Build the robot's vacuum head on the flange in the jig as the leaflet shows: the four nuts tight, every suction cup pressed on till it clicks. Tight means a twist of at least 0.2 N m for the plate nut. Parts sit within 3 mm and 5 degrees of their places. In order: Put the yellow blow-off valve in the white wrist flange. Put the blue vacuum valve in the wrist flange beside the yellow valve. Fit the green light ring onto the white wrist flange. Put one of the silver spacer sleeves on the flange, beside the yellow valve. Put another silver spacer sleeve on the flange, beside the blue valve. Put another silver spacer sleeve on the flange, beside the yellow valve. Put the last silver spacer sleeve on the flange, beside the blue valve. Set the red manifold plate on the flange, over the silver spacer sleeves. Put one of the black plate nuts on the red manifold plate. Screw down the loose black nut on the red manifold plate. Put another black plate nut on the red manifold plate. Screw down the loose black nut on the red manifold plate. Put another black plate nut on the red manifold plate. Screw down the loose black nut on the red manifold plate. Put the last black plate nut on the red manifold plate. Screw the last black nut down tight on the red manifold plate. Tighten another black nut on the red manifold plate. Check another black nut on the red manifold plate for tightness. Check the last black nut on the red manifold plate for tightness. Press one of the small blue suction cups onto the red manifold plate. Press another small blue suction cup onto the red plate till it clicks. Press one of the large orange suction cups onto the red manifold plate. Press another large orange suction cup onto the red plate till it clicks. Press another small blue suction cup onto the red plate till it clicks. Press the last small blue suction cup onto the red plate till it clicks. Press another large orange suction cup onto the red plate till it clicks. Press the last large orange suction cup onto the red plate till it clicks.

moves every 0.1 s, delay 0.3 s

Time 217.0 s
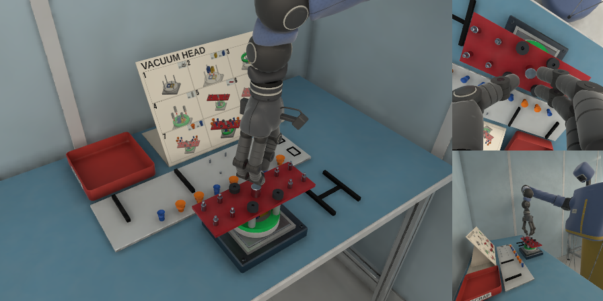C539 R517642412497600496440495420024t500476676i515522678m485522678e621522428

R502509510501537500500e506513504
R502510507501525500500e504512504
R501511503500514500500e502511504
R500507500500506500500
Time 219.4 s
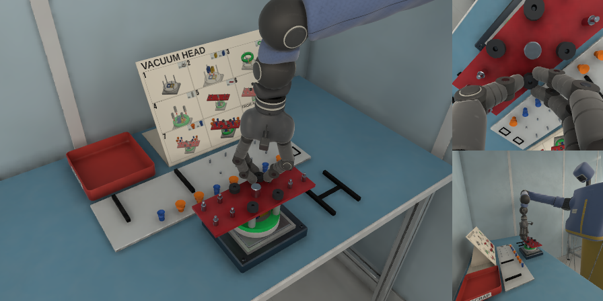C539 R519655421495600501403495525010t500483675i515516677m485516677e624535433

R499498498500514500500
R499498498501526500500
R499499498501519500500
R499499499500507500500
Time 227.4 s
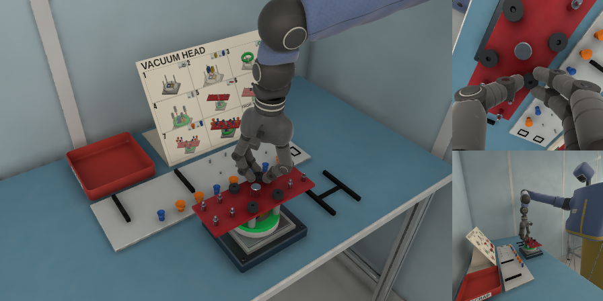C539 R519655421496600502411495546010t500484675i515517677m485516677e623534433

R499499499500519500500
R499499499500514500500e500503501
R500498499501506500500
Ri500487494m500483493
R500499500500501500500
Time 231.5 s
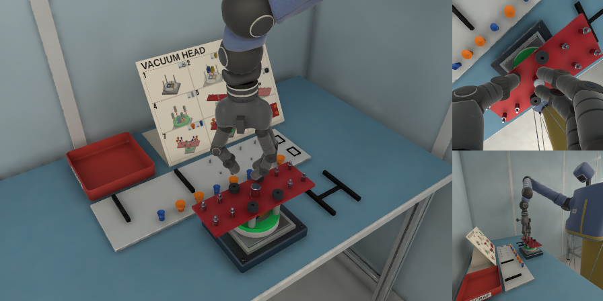C539 R509644414505600499600495494025t500476677i515523678m485523678e600503417

R496502496500450500500e492492493
R495502495499449500500e493492493
R496502495499449500500e495492493
R496503495500450500500e495494494
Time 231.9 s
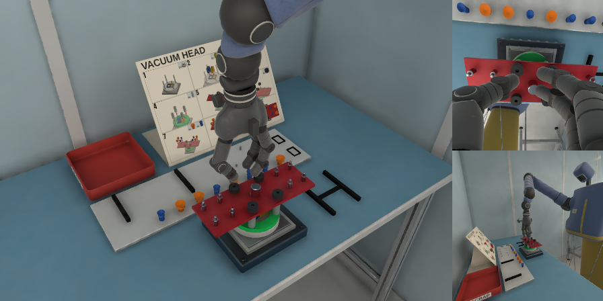C539 R508645413504600504576495564025t500476677i515523678m485523678e595497413

R496504496500451501500e495494495
R496505496499456501500
R497506497500468500500
R498505498500480500500
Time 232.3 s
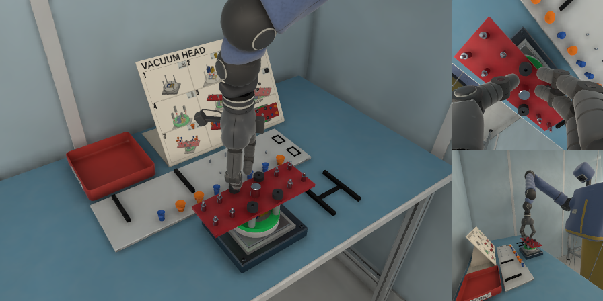C539 R506647411501600505511495599025t500476677i515523678m485523678e592493409

R499502498500491500500
hold
R500499498500500500500
hold
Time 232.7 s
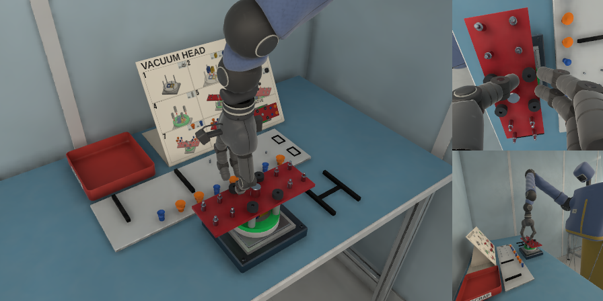C539 R504650411498600505462495592025t500476677i515523678m485523678e590492408

R499500499
R499504499
R499507498
R499508498
R499507499t500505500i500496500m500496500
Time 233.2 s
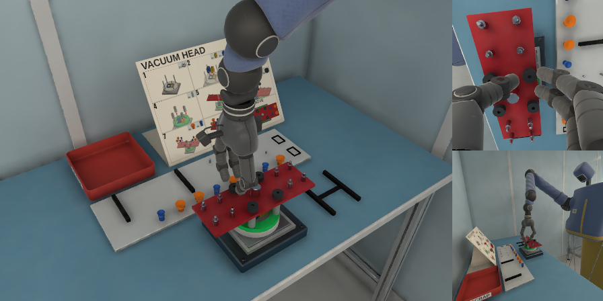C539 R504650411498600505460495591025t500476677i515523678m485523678e590492408

R500505499
R500502499t500505500i500496500m500496500
Rt500505500i500495500m500496500
Rt500505500i500501500m500496500
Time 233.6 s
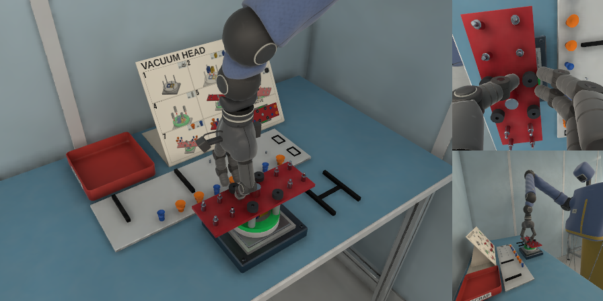C539 R504654410498600504460495591023t500477677i515522678m485522678e588494409

Rt500500499i500501500m500495500
R499500499500506500500t500504498i500496499m500498499
R498500498501523500500t500513495i500488497m500492497e508520516
R498499498501531500500t500521491i500483494m500487494
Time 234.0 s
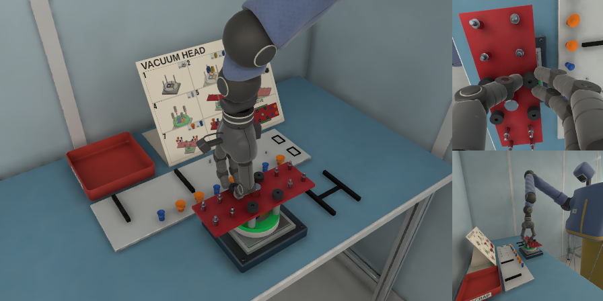C539 R504654410498600504460495591014t500482677i515519678m485517678e588495410

R499499499500520500500t500524488i500481492m500482492
R499499499500507500500t500523489
Ri500483493
hold
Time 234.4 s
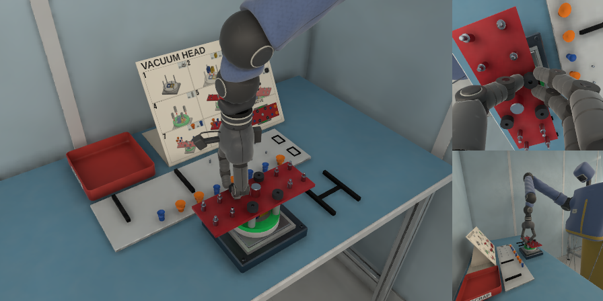C539 R504654410499600505485495599011t500483676i515517678m485517678e590500414

R499499500501499500500t500514494i500489496m500489496
R500498501500495500500t500502499i500498499m500498499
R500498502500493500500t500499500i500501500m500501500
R500498501500495500500t500498500i500503500m500503500
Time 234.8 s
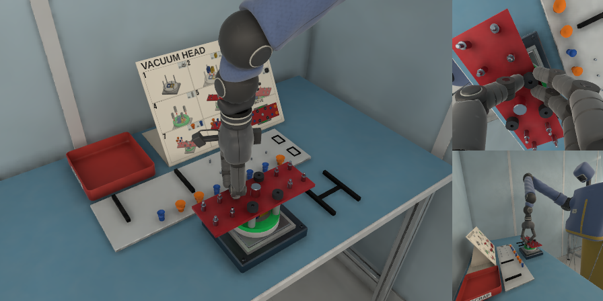C539 R504655410499600505490495599010t500484676i515517678m485516677e590500414

Rt500498499i500504500m500504500
Rt500496499i500506500m500506500
Rt500495499
Rt500496500
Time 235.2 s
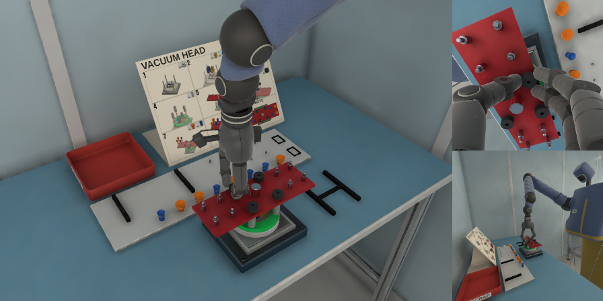C539 R504654411499600505483495598016t500480677i515518678m485517677e591500414

Ri500501500m500502500
hold
R499498499t500501500i500498500m500499500
R499490499t500504500i500495500m500496500
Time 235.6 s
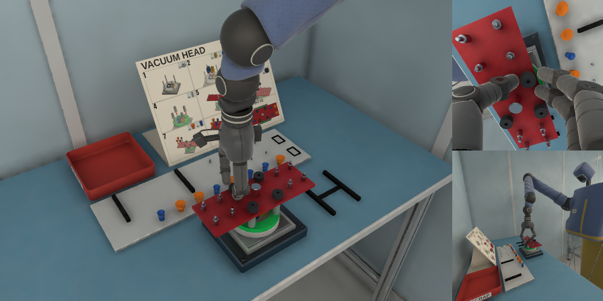C539 R504654411499600505483495598027t500474676i515524678m485523678e591500414

R499480500501501500500
R496476507501504500500t500503500
R492478515500507500500t500502499i500498499
R487495525500511500500t500500501i500499500
R484515533500514499500t500503499i500497499m500498499
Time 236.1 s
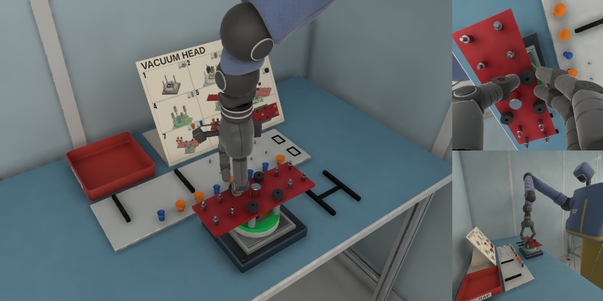C539 R504650412499600505483495598021t500477676i515520678m485521678e592498413

R483531535500515499500t500509497i500493498m500493498
R484539533500514500500t500500501i500501501m500500501e477535517
R488543527501512501500t500501500i500499500m500500501
R491543521502510501500t500496502i500504501m500503501
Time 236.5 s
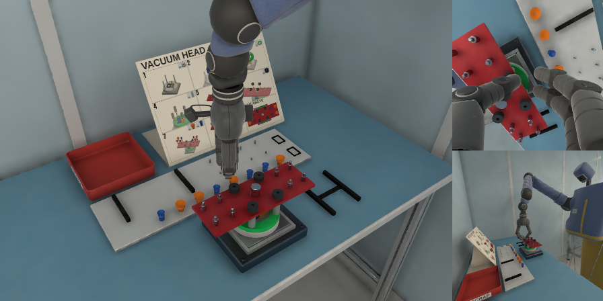C539 R499648422500600505498495600017t500479676i515518677m485519677e590500414

R494536512502506501500e490537517
R497526505501503500500e499536517
R499514501e503525512
R500505499
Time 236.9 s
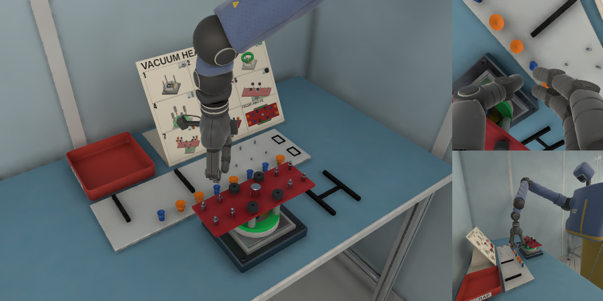C539 R493667435501600504517496598013t500482676i515517677m485518678e581515421

hold
hold
R499503498
R500508498
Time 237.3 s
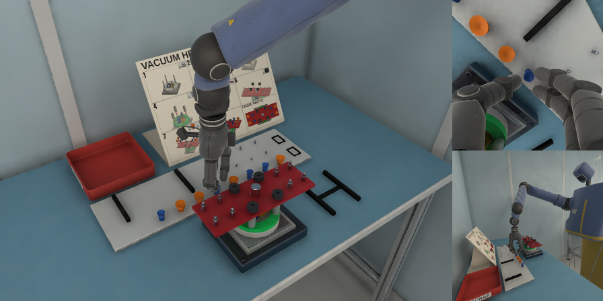C539 R493674437501600505520495598017t500480676i515519678m485519678e581524425

R501511498
R500511498t500504500i500497500m500497500
R499507499t500505500i500496500m500496500
R499503499t500505500
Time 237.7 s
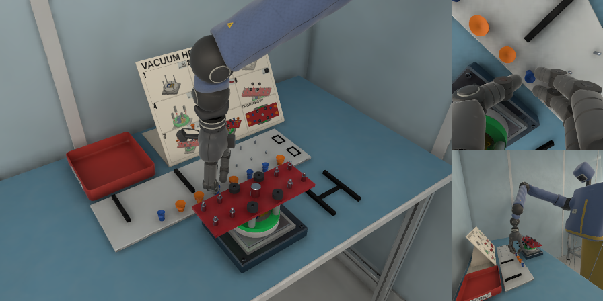C539 R493676436501600505519495598017t500480676i515519678m485519678e580526426

Rt500505500i500496500m500496500
Rt500499500i500496500m500501500
R500499499t500502498i500498499m500498499
Rt500506497i500496498m500495498
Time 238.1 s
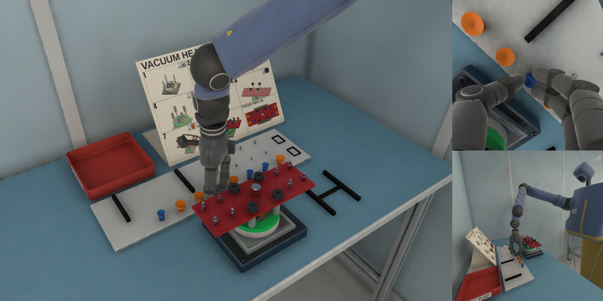C539 R493680436501600505519495598010t500484677i515516678m485516678e580528426

Rt500507497i500497498
Rt500506498m500496499
hold
hold
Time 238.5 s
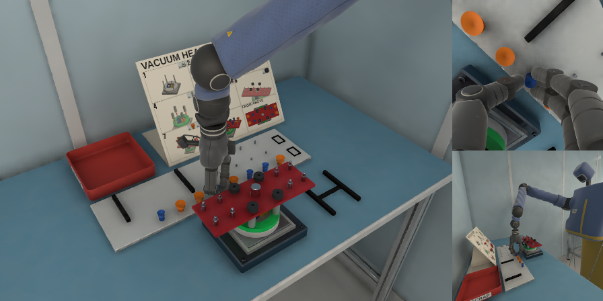C539 R493680436501600505519495598007t500485676i515514678m485515677e580528426

R500490498m500495498
R501479498500501500500t500506498i500496498
R506467496500505500500
R513460494500510500500i500495499e526487500
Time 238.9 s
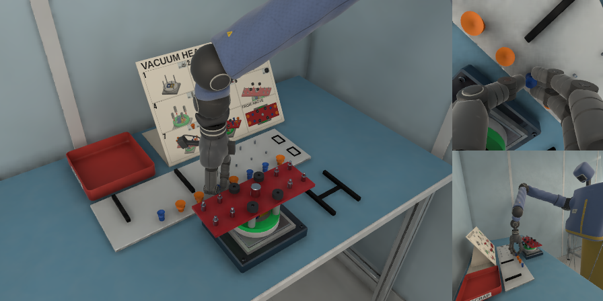C539 R493680436501600505519495598006t500486676i515515677m485515678e580528426

R521457492500515500500m500495498e537493504
R527460489500520500500t500507497i500494498m500494498e538492503
R531463488500523499500
R532466487500524499500t500508497
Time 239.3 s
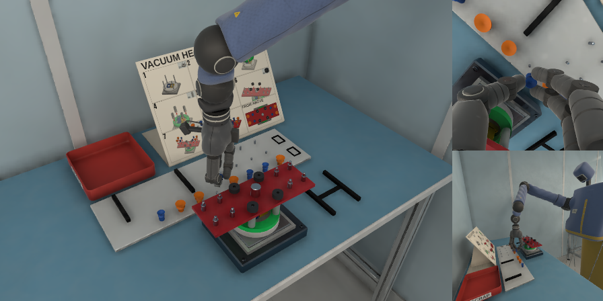C539 R496668435501600505527495596006t500486676i515515677m485515677e587522425

R534470485499526499500
R536473486499527499500
R536480487500526499500
R532487487500524499500
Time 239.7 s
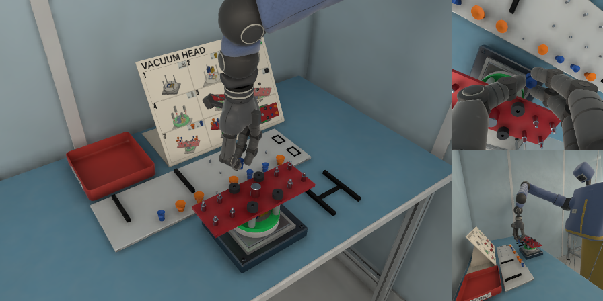C539 R509652431502600505556495583006t500486676i515514677m485514677e604516425

R522497490499518499500
R512504494499511499500e508504501
R506506497e501503501
R502502498
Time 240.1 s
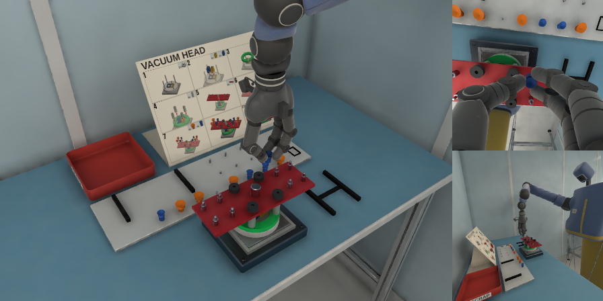C539 R524643425503600504583495556005t500487676i515514677m485515677e621514424

R500499498500500499500
hold
hold
R500499499
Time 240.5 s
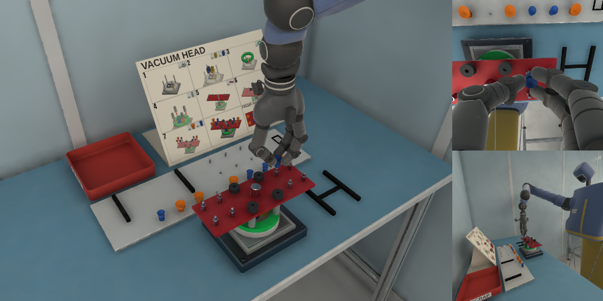C539 R527645424504600503588495548005t500487676i515514677m485515677e623514424

R499501499500500499500
R498503499
R498503498500500499500
R499503498
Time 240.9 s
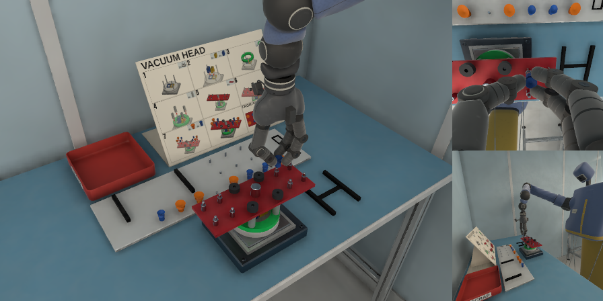C539 R528645424505600503588495548005t500487676i515514677m485515677e622514424

R500504498
R500504499
R500504499
R499503499
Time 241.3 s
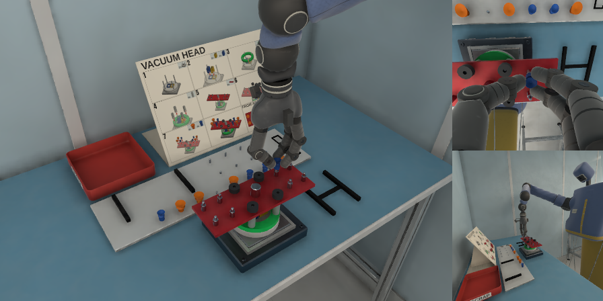C539 R527647424506600502588494548005t500487676i515514677m485515677e620515425

R499503498
R500504498
R500499499
R500498499t500506498i500494498m500493498
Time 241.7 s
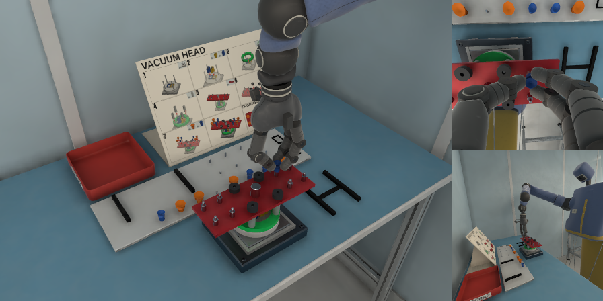C539 R527649424506600502588494548005t500487676i515514677m485514677e620516426

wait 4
Rt500505498i500495498m500495498
Rt500502499i500498499m500498499
R500498499t500499500i500501500m500501500
Rt500498500i500502500m500502500
Rt500497500i500503500m500503500
Rt500498500
Ri500502500
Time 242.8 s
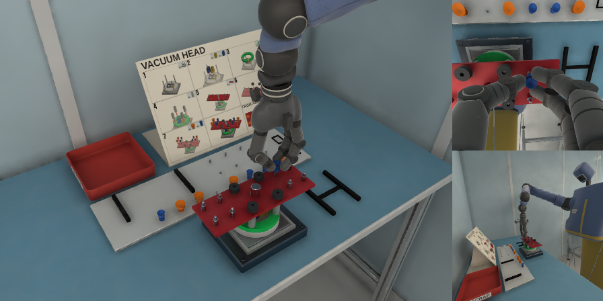C539 R527649424506600502588494548006t500486676i515515677m485514678e620517426

hold
Rt500498500i500499500
Ri500500501m500501500
Rt500498501
Rt500498501i500501501
hold
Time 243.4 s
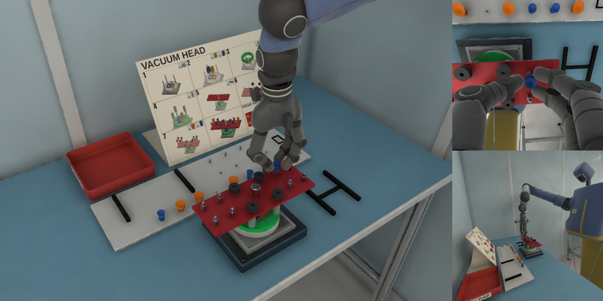C539 R527649424506600502588494548013t500482676i515517677m485517678e620516426

R499497498t500499500i500501500m500501500
R499490498
R499482500500501500500
R497479506500506500500
R493482513500511500500
R488496523500517500500
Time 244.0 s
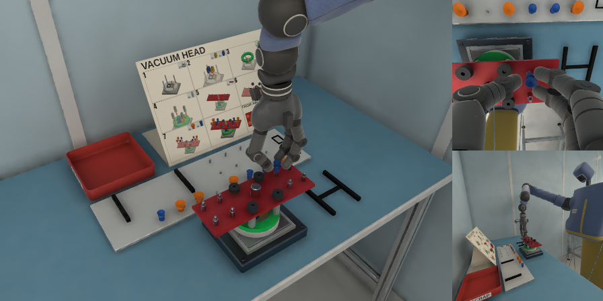C539 R527648424506600502588494548016t500480677i515519678m485519678e620516425

R485511530501523500500e484515508
R484524533501525500500e481521511
R485531532501524500500e482528513
R486536529501522501500e483534515
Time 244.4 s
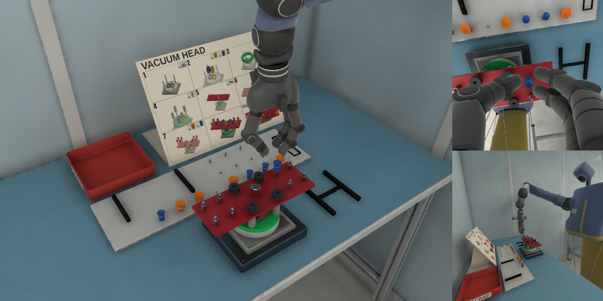C539 R524641430506600501594494534017t500480677i515519678m485519678e620515425

R487539526501521501500e485535514
R490540521502517501500
R492540516502513501500
R495532509501508501500
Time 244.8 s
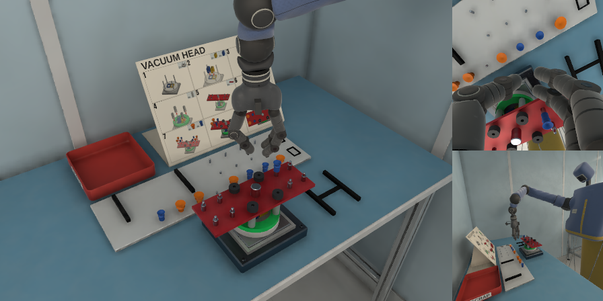C539 R518655445506600499600494498017t500480677i515519678m485519678e612525430

R497523503501504501500
R499511500
R500503499501500500500
hold
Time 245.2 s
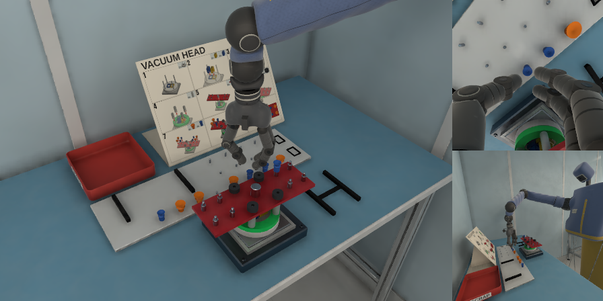C539 R514671452505600498597494478017t500480677i515519678m485519678e606538434

hold
R499503499
R499508500
R499511500
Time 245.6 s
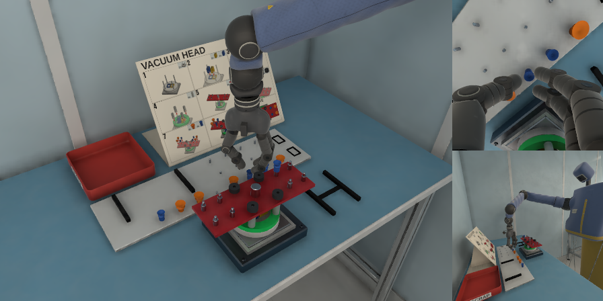C539 R514674453505600499597495477017t500480677i515519678m485519678e606540435

R499510499t500504500i500495500m500497500
R500507498t500505500m500496500
R500503498t500505500i500495500m500496500
Rt500505500i500494500m500496500
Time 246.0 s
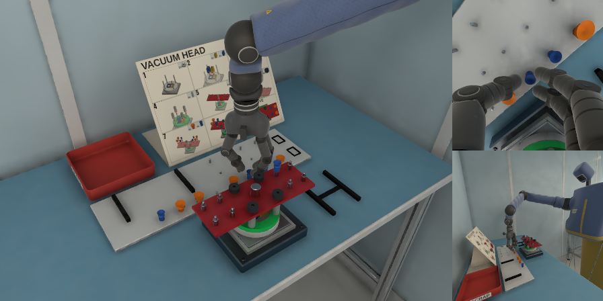C539 R514678453505600499597495477017t500480677i515519678m485519678e605542435

Rt500501500i500499500m500499500
Rt500504498i500497498m500497499
R500500499t500507497i500494497m500494498
Rt500509496i500493497m500493497
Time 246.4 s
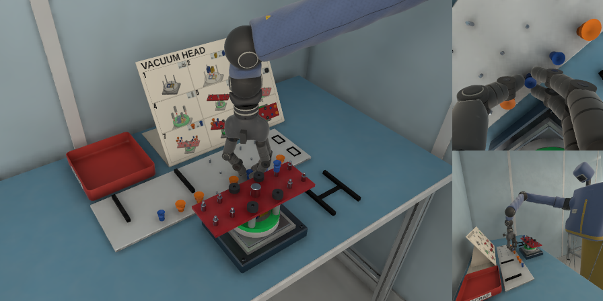C539 R514680453505600499597495477008t500485677i515514679m485516678e605544436

hold
Rt500509496i500492497m500493497
hold
R499496498
